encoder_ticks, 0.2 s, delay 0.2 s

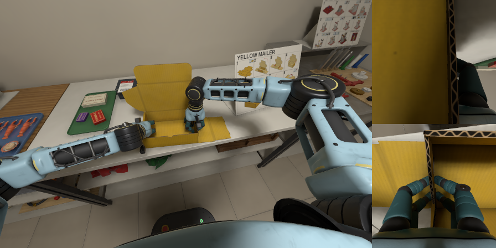R joints 94 33 -104 94 92 -78 -28, 489 -119 22, 0 0 -100, 4 100 0, 0, tips 19 -8 131, 19 6 130, -19 7 130, -19 -6 131. L joints 68 44 -87 123 23 -78 -7, 520 106 44, 73 -4 -68, 4 100 -2, 6, tips 18 14 129, 19 -8 129, -19 -9 128, -19 12 129. Torso joints 608. Base. Head -10 50. Camera 127 -14 503, 63 -12 -77, -18 -98 0
3113,2424,868,3113,3099,1159,1732,0,19,-8,131,19,6,130,-19,7,130,-19,-6,131,2816,2552,1058,3444,2309,1164,1965,6,18,14,129,19,-8,129,-19,-9,128,-19,12,129,608,0,0,2048,1930,2621

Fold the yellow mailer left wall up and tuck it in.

3113,2421,869,3107,3101,1158,1727,0,19,-4,129,20,-1,127,-18,-5,124,-18,8,123,2801,2547,1047,3425,2293,1183,1970,0,19,11,128,19,-6,127,-19,-6,127,-19,8,128,607,0,0,2048,1930,2621
